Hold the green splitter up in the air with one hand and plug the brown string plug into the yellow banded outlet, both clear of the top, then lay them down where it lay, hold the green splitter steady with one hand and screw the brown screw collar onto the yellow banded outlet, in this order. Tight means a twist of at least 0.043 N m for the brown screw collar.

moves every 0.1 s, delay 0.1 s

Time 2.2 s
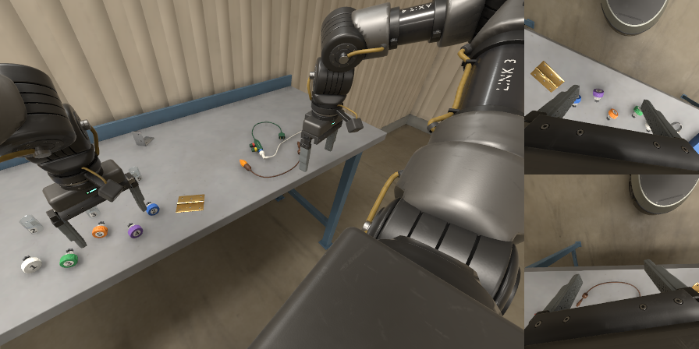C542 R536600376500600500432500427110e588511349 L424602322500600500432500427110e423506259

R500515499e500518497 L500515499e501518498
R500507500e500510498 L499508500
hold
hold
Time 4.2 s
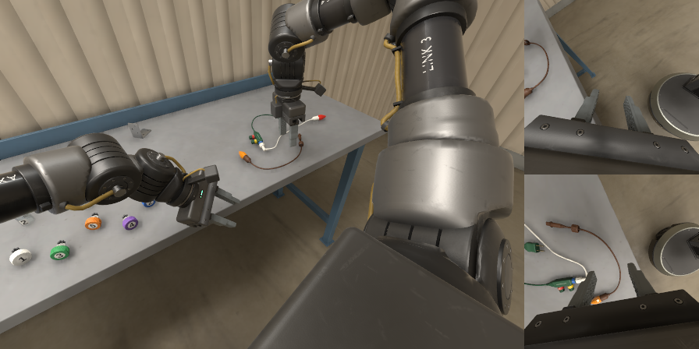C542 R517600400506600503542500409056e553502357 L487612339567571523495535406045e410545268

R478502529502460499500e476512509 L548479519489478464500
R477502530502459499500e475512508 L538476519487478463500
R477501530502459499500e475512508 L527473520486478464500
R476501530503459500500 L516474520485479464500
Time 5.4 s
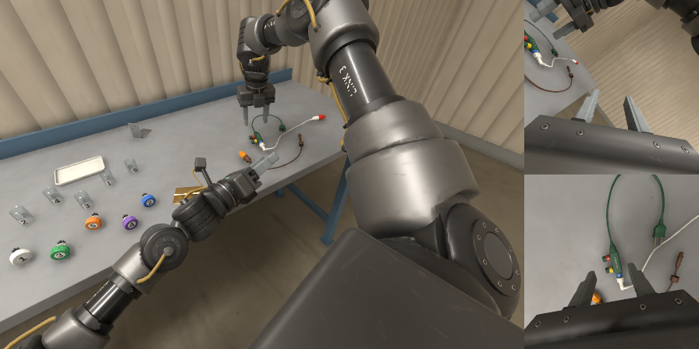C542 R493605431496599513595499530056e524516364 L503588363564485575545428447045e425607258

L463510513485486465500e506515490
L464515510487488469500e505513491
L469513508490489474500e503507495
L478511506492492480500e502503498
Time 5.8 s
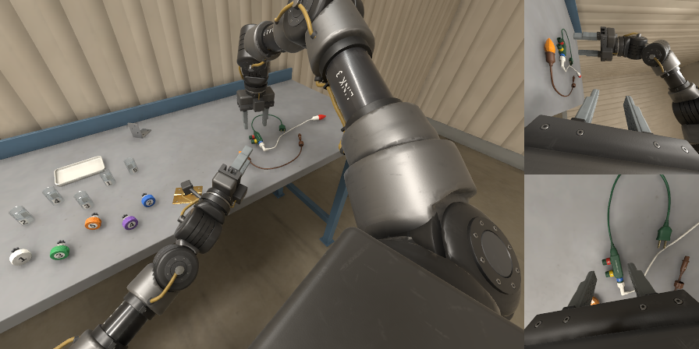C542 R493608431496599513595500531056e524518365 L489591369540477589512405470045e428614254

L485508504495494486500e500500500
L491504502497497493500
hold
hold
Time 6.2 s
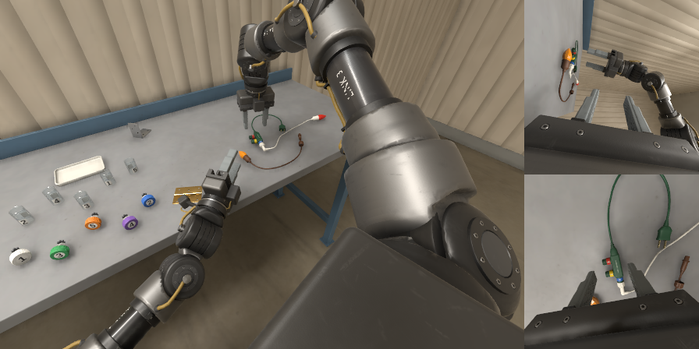C542 R493608431496599513595500531056e524518365 L482595371527477594494403478045e428615253

hold
hold
hold
R499509502
R499517504
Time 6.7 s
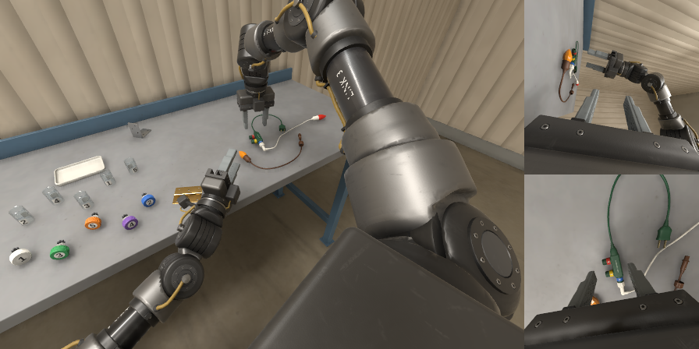C542 R493608432496599513595500531056e524518365 L482595371527477594494403478045e428615253

R499525506
R498526507500501501500
R498524505
R499518503500500501460
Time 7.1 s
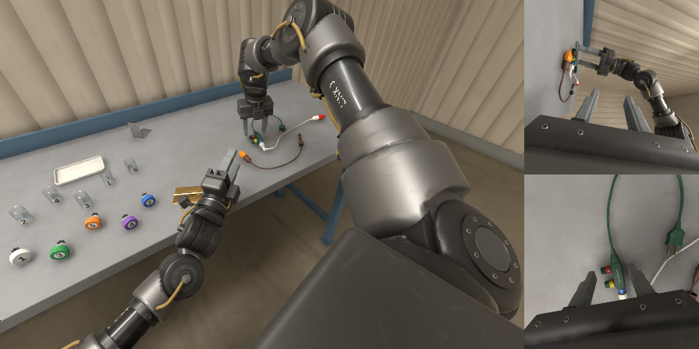C542 R492617434496599513595500530056e522524367 L482595371527478594494403478045e428615253

R500510501500500500460
R500504500500500500460
R500500499500500500460
R500500499
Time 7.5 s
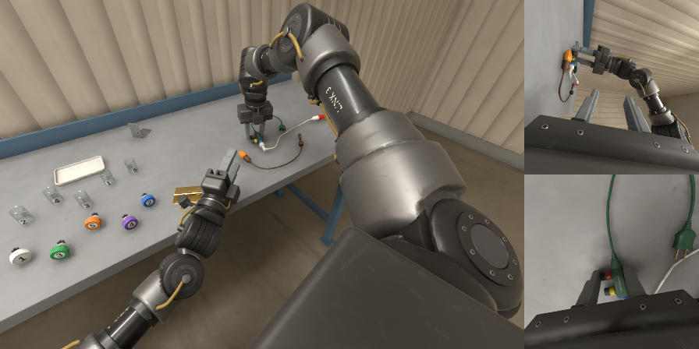C542 R492621435496599513595500530039e521528368 L482595371527477594494403478045e428615253

hold
hold
R500490497 L500500500
R500479492
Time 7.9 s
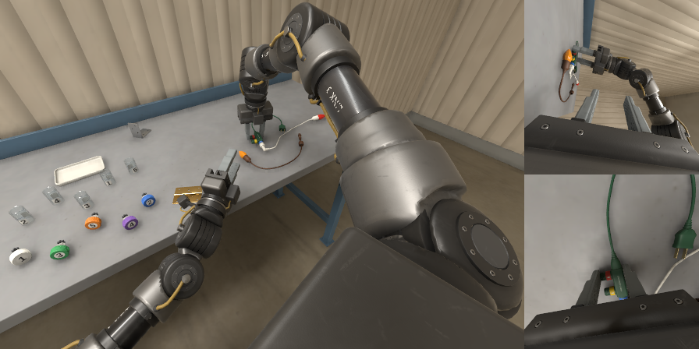C542 R492621434495599513595500530039e522528368 L482595371527477594494403478045e428615253

R500465487
R501459483500502500500
R500458481500507501500
R501466479500514501500
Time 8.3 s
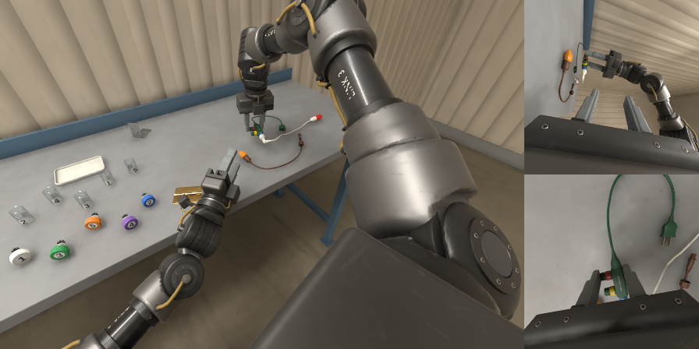C542 R492608429495599514596501528039e525518365 L482595371527477594494403478045e428615253

R501477478500523502500e519484495
R501487478499529503500
R501492478499534503500
R501494478500536503500
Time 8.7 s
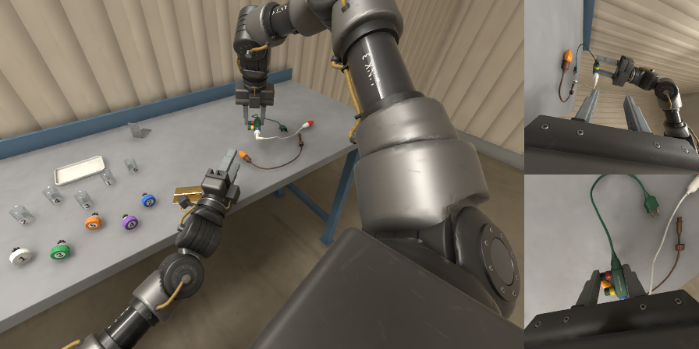C542 R493599421496599515600504496039e532510362 L482595371527477594494403478045e428615253

R500494477501536503500
R501494476501536504500
R501494477501536504500
R502494478502536503500
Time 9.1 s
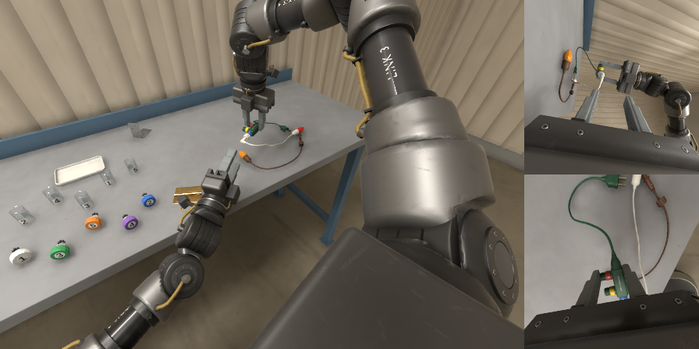C542 R493597412499598517586510450039e538508361 L482595371527477594494403478045e428615253

R501494478502536502500
R501494477503536502500
R502494477503536502500
R502494477503535502500
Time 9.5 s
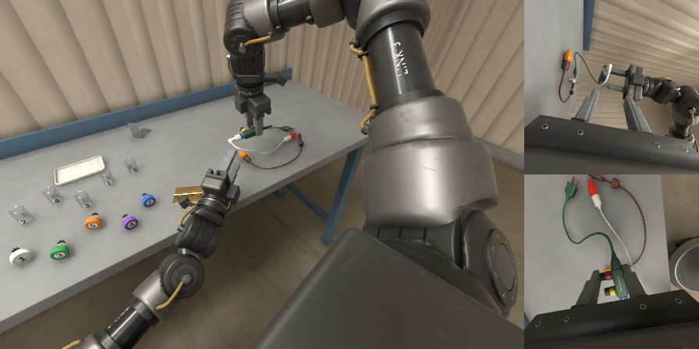C542 R494595403505598520552515416039e541506360 L482595371527477594494403478045e428615253

R502495479502533501500
R502495480502531501500
R501495480503530500500
R501495480503529500500
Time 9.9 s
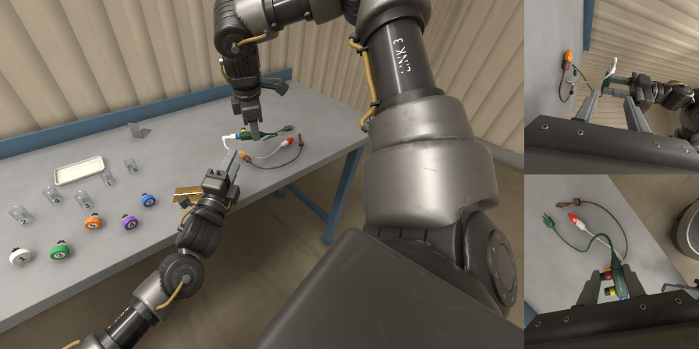C542 R495593395512597520510519402039e540504359 L482595371527477594494403478045e428615253

R500497478502526500500
R498499476502521500500
R496502473501514500500
R494504470500508500500
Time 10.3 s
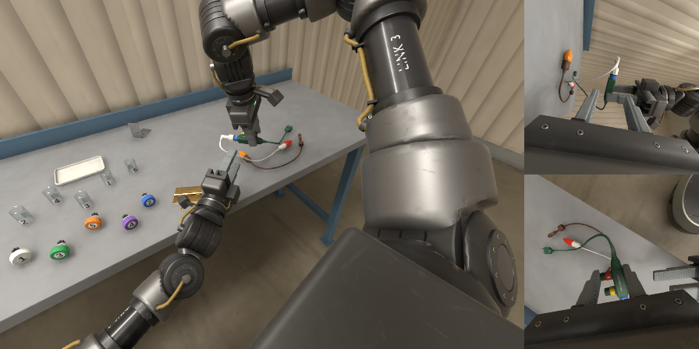C542 R494592386519596519478523405039e536502358 L482595371527477594494403478045e428615253

R492507467500504500500
R490508467
R491507471
R493505478 L500500500500500500460
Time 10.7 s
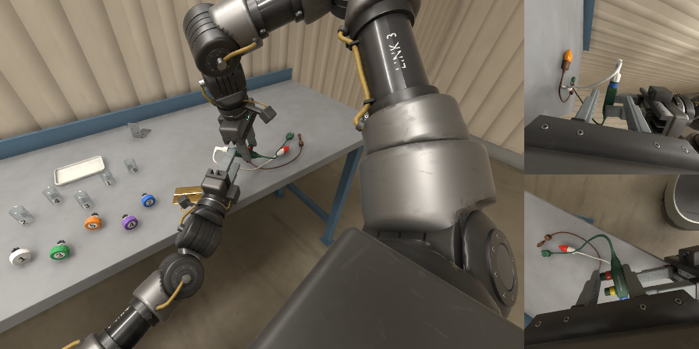C542 R491595374520596519473524407039e533501357 L482595371527477594494403478045e428615253

R496503487 L500500500500500500460
L500500500500500500460
R500499499 L500500499500500500469
hold
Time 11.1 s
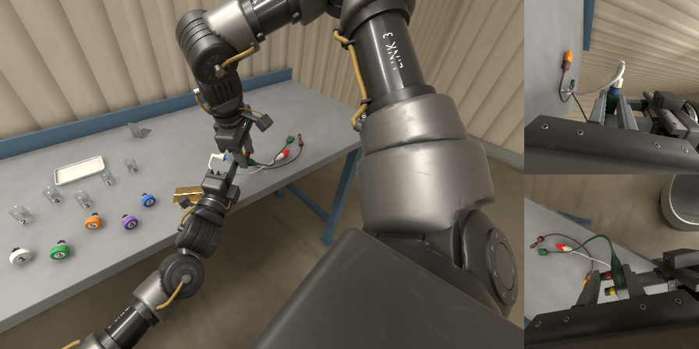C542 R490596369520596518473523407039e531501356 L482595371527478594494403478018e428615253

hold
hold
hold
hold
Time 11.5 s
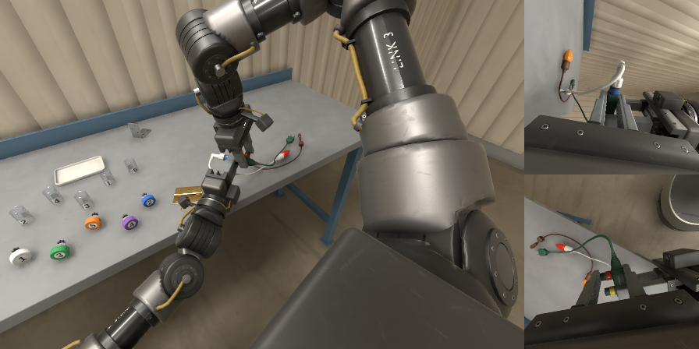C542 R490596369520596518473523406039e531501356 L482595371527478594494403478018e428615253

R500500500
hold
hold
hold
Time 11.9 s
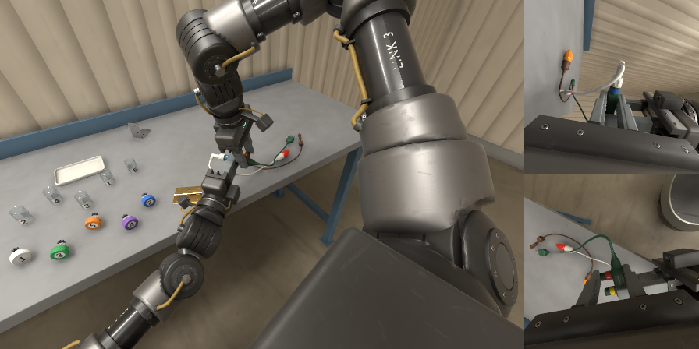C542 R490596369520596518473523406039e531501356 L482595371527478594494403478018e428615253

hold
hold
R500500500500500500515
hold
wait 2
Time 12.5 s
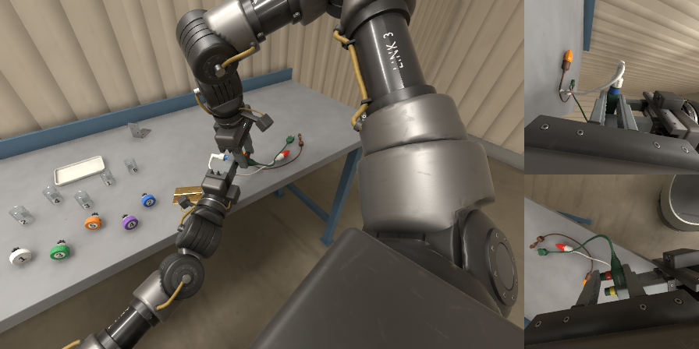C542 R490596369520596518473523406046e531501356 L482595371527478594494403478018e428615253

hold
hold
R499496499
R498486497
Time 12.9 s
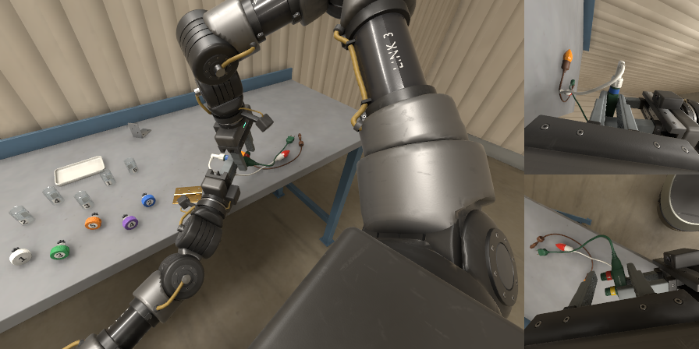C542 R490596369520596518473523406054e531501356 L482595371527477594494403478018e428615253

R498479499500502501488
R504480506499507502500
R515489520499514503500
R528502537498522506500e530508507
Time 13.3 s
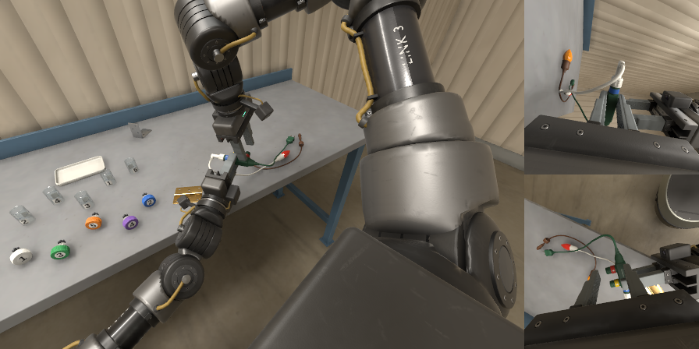C542 R490589371519597516467522408042e533498355 L482595371527477594494403478018e428615254

R536512548498528508500e536515511
R540516553499531509500e538522514
R540516553501532508500e533521512
R539516553502532508500e527518508
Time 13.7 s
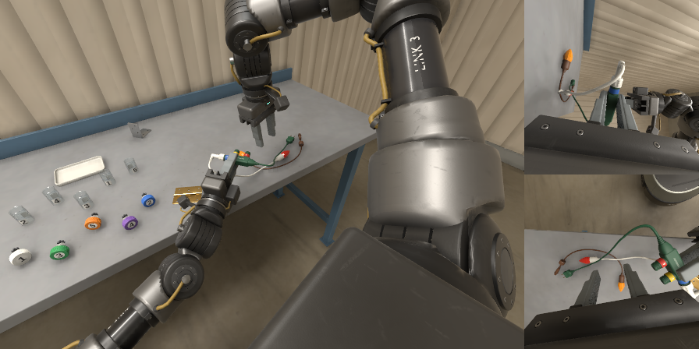C542 R504593389513599508434514426042e546503358 L482595370527478594494403478018e428615253

R539515553503531508500
R539515554504531508500
R539515555504531508500
R539515555505531507500
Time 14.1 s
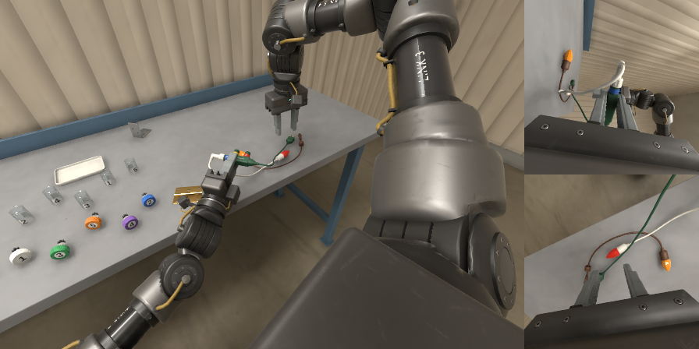C542 R519599410505600506408507461042e556511362 L482595371527478594494403478018e428615253

R535515550505528506500
R528518539505522504500
R519520528504515503500
R509520515
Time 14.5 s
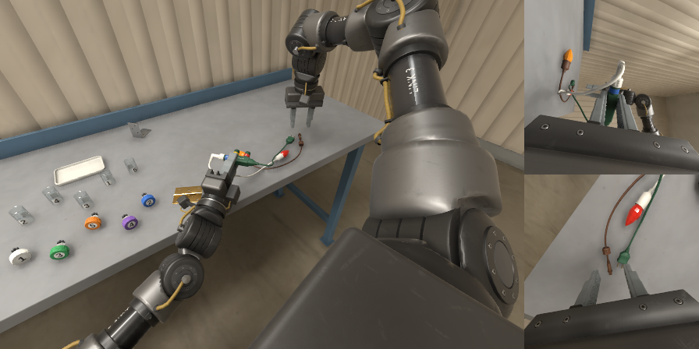C542 R532606428500599511400501495042e558520365 L482595371527478594494403478018e428615253

R502517507
R499510501501500500500
R499503500
hold
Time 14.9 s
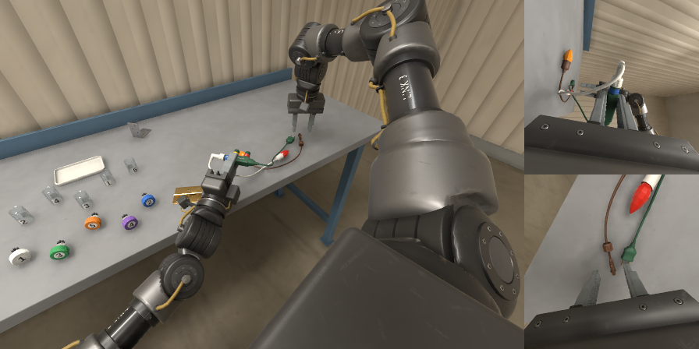C542 R533612431500599512400500499042e558525367 L482595370527478594494403478018e428615253

hold
hold
R500504501500501500474
R500508503500502500500
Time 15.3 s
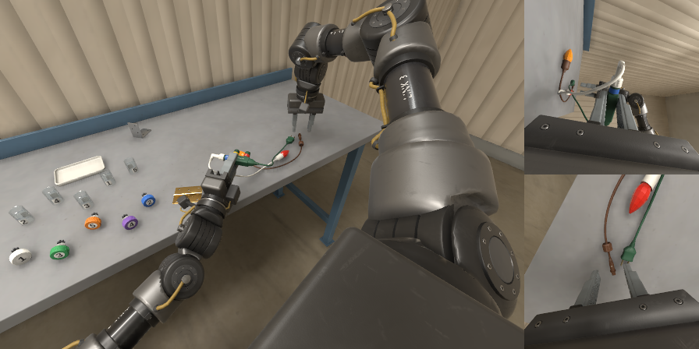C542 R533612431500599512400500499042e558525367 L482595371527478594494403478018e428615253

R500512504500502500500
R499512504500502500500
R500513503
R500512503
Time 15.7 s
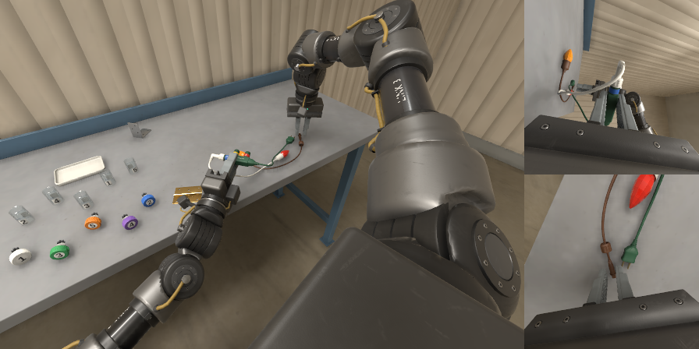C542 R533616433500599512400500502016e557528368 L482595370527478594494403478018e428615253

R500513502
R500513501
hold
R501504500
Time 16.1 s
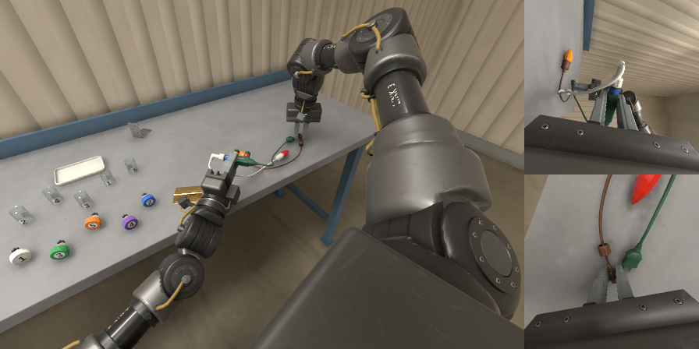C542 R533621434500599512400500502016e555531370 L482595371527477594494403478018e428615253

L500500501
R501504500500500499484
hold
hold
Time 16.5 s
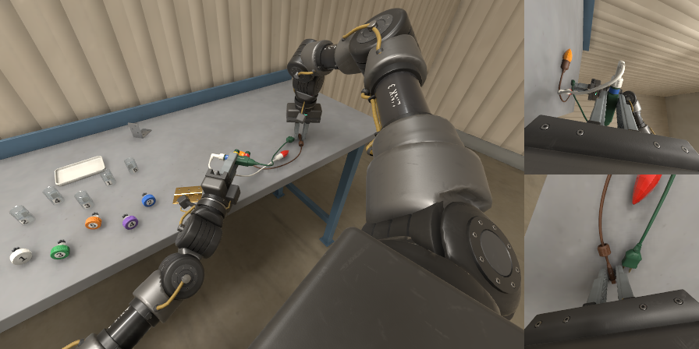C542 R533621434500599513400500502010e556531370 L482595371527477594494403478018e428615254

hold
hold
hold
hold
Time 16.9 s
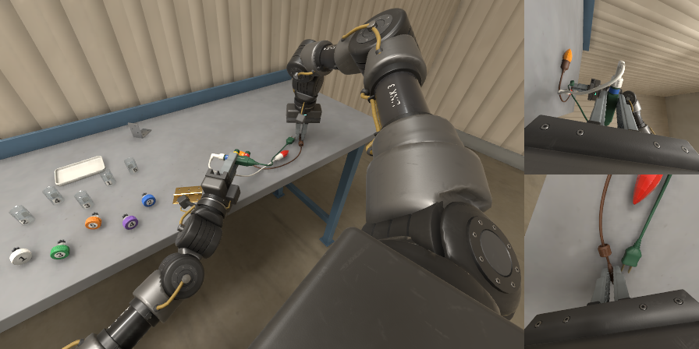C542 R533621434501599513400500502008e556531370 L482595371527477594494403478018e428615254

hold
R498494496494500500500
R494485491489499500500
R488475487485496500500
R484471483485491500500
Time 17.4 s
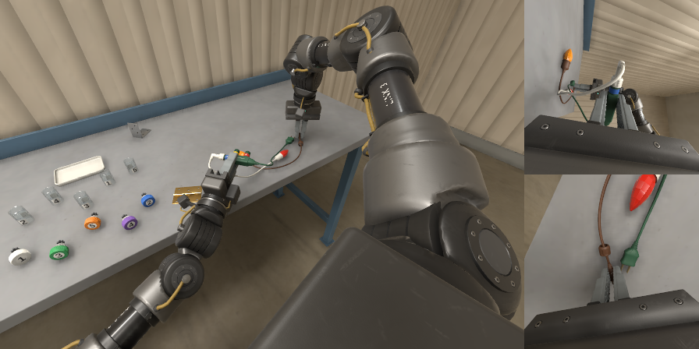C542 R532618431500600504400500501008e551530370 L482595371527478594494403478018e428615253

R481475481489480499500
R481483481495469499500
R481488481498461499500
R481489481499459500500
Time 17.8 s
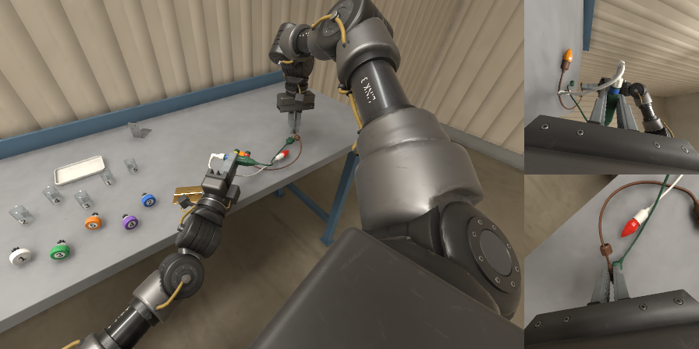C542 R525609425503600492404500471008e540525369 L482595371527477594494403478018e428615253

R480489481500459500500
R479489481500460500500
R479489482500460500500
R479489482499459500500
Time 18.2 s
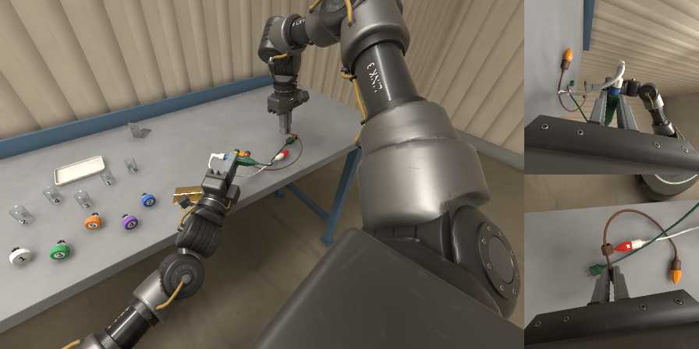C542 R517605417508600494435501424008e539516365 L482595371527477594494403478018e428615253

R480489482499460500500
R480489482500460500500e497483491
R479489482500460500500e502490495
R479490482500460500500e505496498
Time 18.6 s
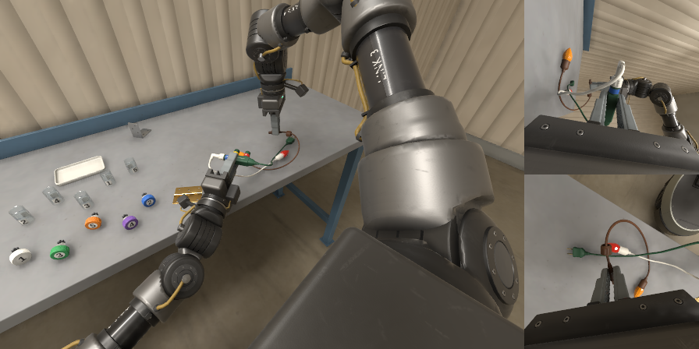C542 R509601410510600499485500401008e536508361 L482595371527477594494403478018e428615253

R479490483500460500500e505498499
R479489483500460499500e505499499
R479488482500460499500e502495497
R479489481500459500500e502495497
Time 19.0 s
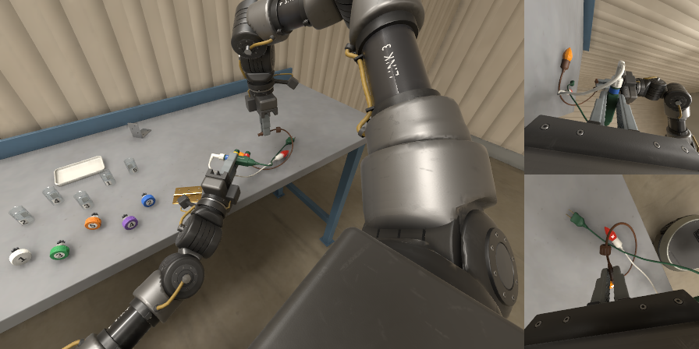C542 R501597403509599504538501408008e538506360 L482595371527478594494403478018e428615253

R478490482500459500500e500492495
R479490482500460500500e500495497
R480490484500463500500e500496498
R482491485499467500500e500496497
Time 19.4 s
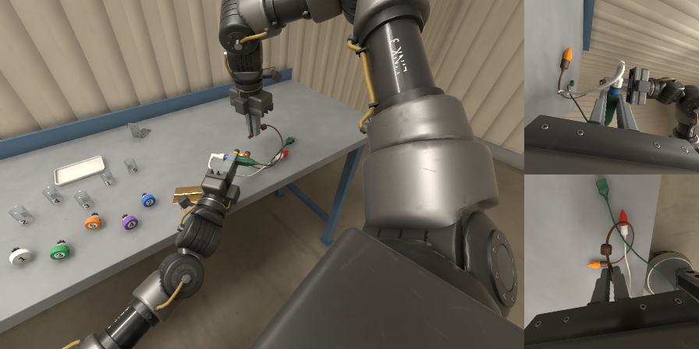C542 R492593396505599509585500447008e539504359 L482595371527477594494403478018e428615253

R485494485499475500500e499495497
R488497484500483500500e500499499
R491500483500491500500e503503502
R493503482500496500500e503504503
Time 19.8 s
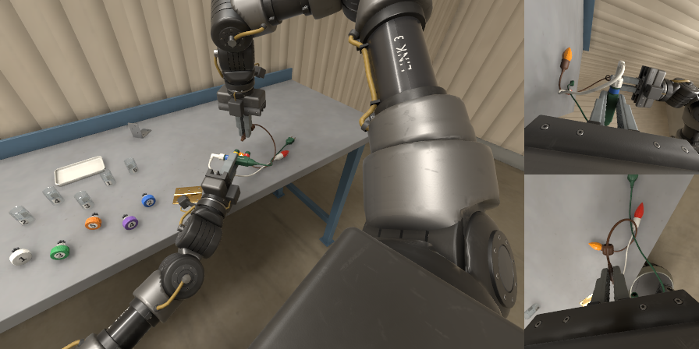C542 R487591390503599510595500470008e539502358 L482595371527477594494403478018e428615253

R494505482
R495504483500499500500
R497502488
hold
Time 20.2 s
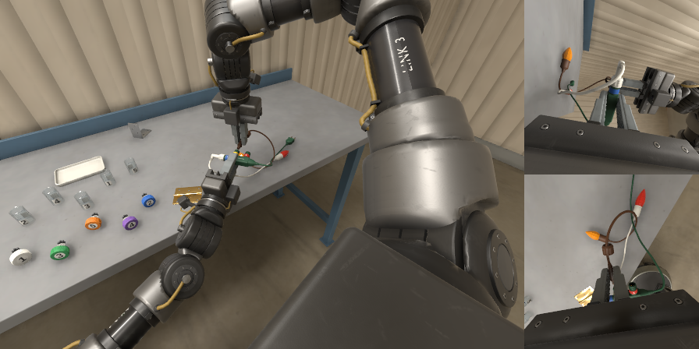C542 R485593384503599510596500472008e539504359 L482595371527478594494403478018e428615253

R500500499
hold
hold
hold
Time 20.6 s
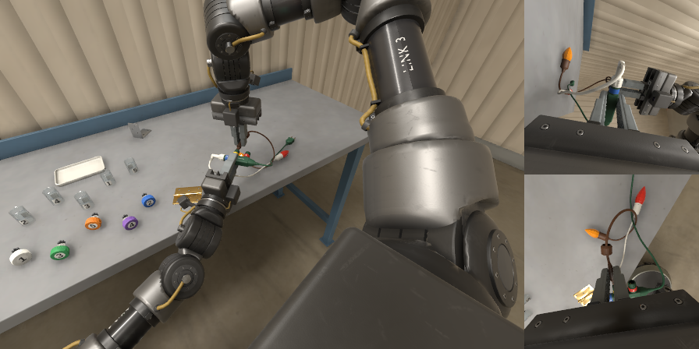C542 R485593383503599510596500472008e539503358 L482595371527478594494403478018e428615253

hold
hold
hold
hold
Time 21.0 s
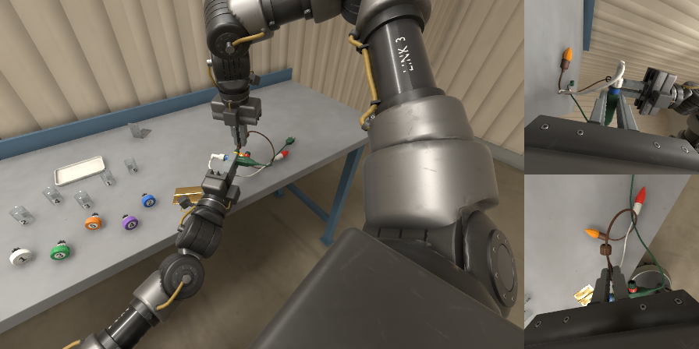C542 R485593383503599510596500472008e539503359 L482595371527478594494403478018e428615253

hold
hold
hold
hold
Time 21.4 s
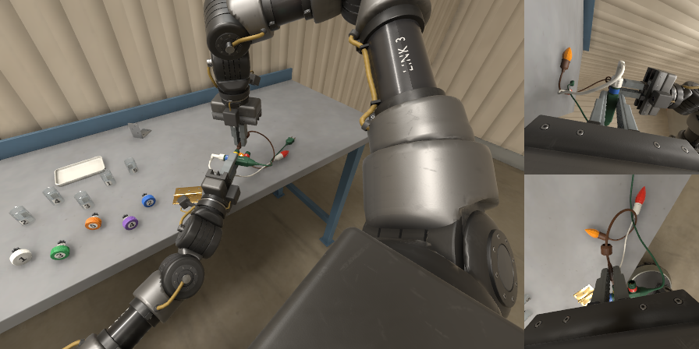C542 R485593383503599510596500472008e539503359 L482595371527478594494403478018e428615253

hold
R500500499
R500501499
R499501498
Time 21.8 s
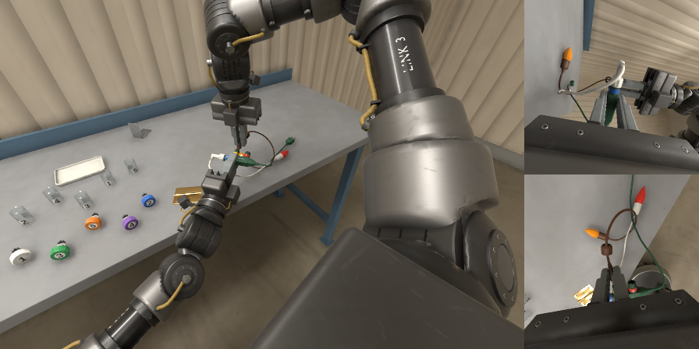C542 R485593383503599510596500472008e539503359 L482595371527478594494403478018e428615253

R499501497
R499500496
R499500496
R499500496
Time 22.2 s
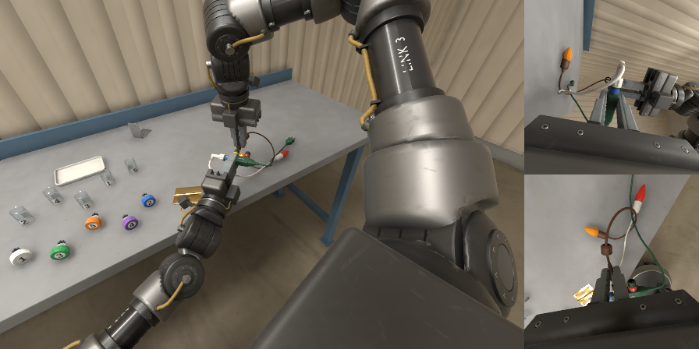C542 R484593382503599510596500472008e539504359 L482595371527477594494403478018e428615253

R499501495
R498501494
R498501494
R498501494
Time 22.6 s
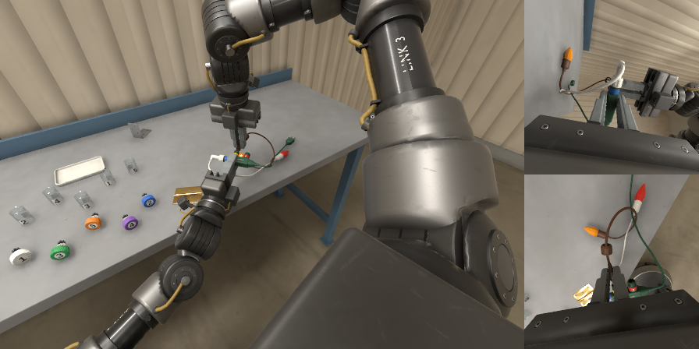C542 R484594381503599512596500472008e539503358 L482595370527478594494403478018e428615253

hold
hold
hold
R500500498
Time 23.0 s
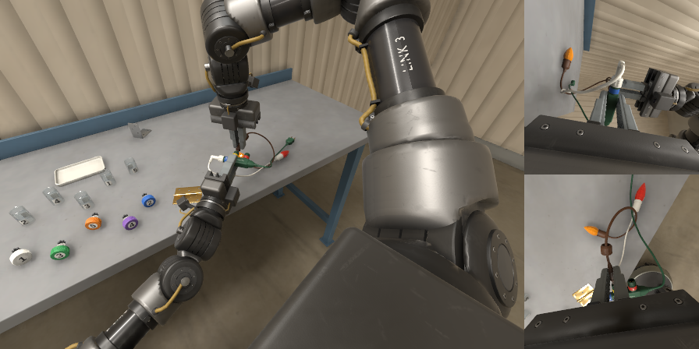C542 R484594381503599512596500472008e538503358 L482595370527478594494403479018e427615253

R501499501
R501498503
R502497504
hold
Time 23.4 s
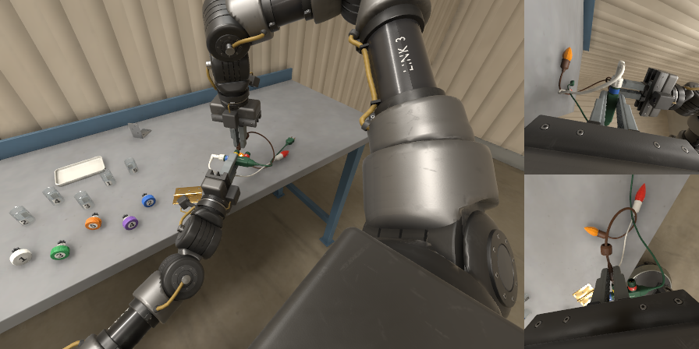C542 R484593382503599510596500472008e539503358 L482595371527478594494403478018e428615253

hold
R499500499
R499500498
R499500497
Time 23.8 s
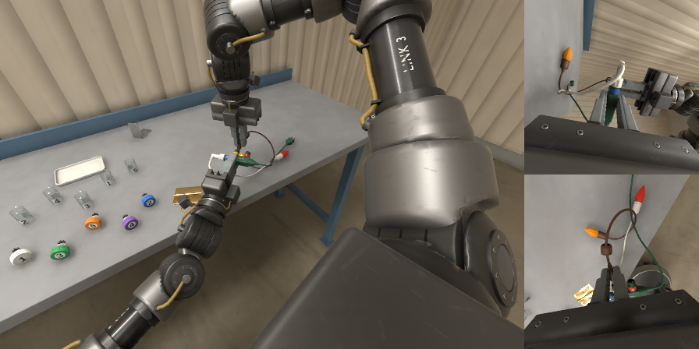C542 R485593382503599510596500472008e539503358 L482595371527477594494403478018e428615253

R499500496
R499501495
R498501495
hold
